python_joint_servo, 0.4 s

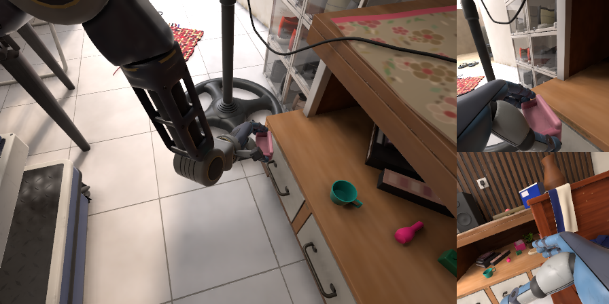R joints 92 48 30 137 93 60 -109, 526 -324 450, 56 77 -29, 82 -55 13, 81, tips 13 -10 103, 18 89 104, 3 90 105, -11 90 102. L joints -2 67 10 102 48 -61 36, 808 138 262, 71 -7 -70, -26 -95 -16, 69, tips 12 0 104, 18 -81 106, 3 -82 105, -10 -82 102. Torso joints 20. Camera 621 -202 748, 16 57 -81, 96 -27 0
right.servo_j([1.599, 0.839, 0.519, 2.394, 1.631, 1.041, -1.903])
right.gripper.move(0.081)
right.move_thumb(0.013, -0.010, 0.103)
right.move_index(0.018, 0.089, 0.104)
right.move_middle(0.003, 0.090, 0.105)
right.move_ring(-0.011, 0.090, 0.102)
left.servo_j([-0.039, 1.164, 0.176, 1.784, 0.846, -1.067, 0.620])
left.gripper.move(0.069)
left.move_thumb(0.012, 0.000, 0.104)
left.move_index(0.018, -0.081, 0.106)
left.move_middle(0.003, -0.082, 0.105)
left.move_ring(-0.010, -0.082, 0.102)
torso.move(0.020)

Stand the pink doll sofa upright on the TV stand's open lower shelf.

left.servo_j([-0.029, 1.116, 0.167, 1.688, 0.832, -0.934, 0.503])
left.gripper.move(0.054)
left.move_thumb(0.011, -0.009, 0.104)
left.move_index(0.018, -0.079, 0.106)
left.move_middle(0.003, -0.078, 0.105)
left.move_ring(-0.010, -0.079, 0.102)
